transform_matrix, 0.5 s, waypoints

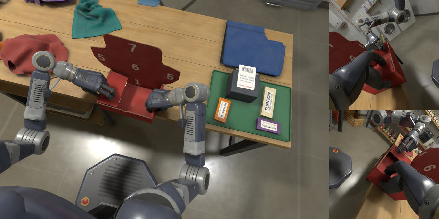R 424 -138 828, -1 10 -99, -10 99 10, 3, tips 18 39 123, 24 58 124, 6 56 123, -10 44 55, -22 42 51. L 423 79 858, 0 -31 -95, 0 95 -31, 57, tips 15 -11 124, 23 -84 125, 6 -82 125, -10 -40 66, -21 -39 59. Base. Camera 165 -201 1610, 33 3 -95, 23 -97 5
right matrix: -0.995 -0.101 -0.005 0.424 -0.101 0.989 0.104 -0.138 -0.005 0.104 -0.995 0.828; gripper: 0.003; thumb: 0.018 0.039 0.123; index: 0.024 0.058 0.124; middle: 0.006 0.056 0.123; ring: -0.010 0.044 0.055; little: -0.022 0.042 0.051
left matrix: -1.000 0.001 -0.002 0.423 0.002 0.951 -0.308 0.079 0.001 -0.308 -0.951 0.858; gripper: 0.057; thumb: 0.015 -0.011 0.124; index: 0.023 -0.084 0.125; middle: 0.006 -0.082 0.125; ring: -0.010 -0.040 0.066; little: -0.021 -0.039 0.059
base: 0.000 0.000 0.000

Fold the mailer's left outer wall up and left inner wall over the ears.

right matrix: -0.996 -0.088 -0.014 0.422 -0.089 0.991 0.103 -0.137 0.005 0.104 -0.995 0.815; gripper: 0.000; thumb: 0.020 0.072 0.105; index: 0.021 0.043 0.118; middle: 0.005 0.043 0.116; ring: -0.010 0.043 0.056; little: -0.021 0.041 0.051
left matrix: -1.000 -0.002 0.002 0.425 -0.002 1.000 -0.015 0.082 -0.002 -0.015 -1.000 0.836; gripper: 0.045; thumb: 0.015 -0.019 0.124; index: 0.023 -0.079 0.125; middle: 0.006 -0.079 0.125; ring: -0.010 -0.040 0.063; little: -0.021 -0.039 0.057
